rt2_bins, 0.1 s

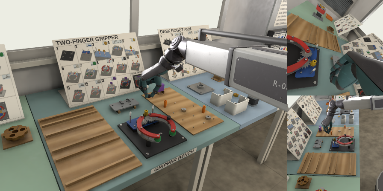R 750 -28 87, 1 0 -100, 49 87 0, 8, tips 15 37 121, 23 59 122, 7 60 123, -8 28 66, -17 30 57. Base. Camera 83 401 510, 75 -45 -48, -49 -87 5

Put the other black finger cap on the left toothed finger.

0 113 139 130 128 128 138 255 128 128 128 128 128 128 128 128 128 128 128 128 128 128 128 128 128 128
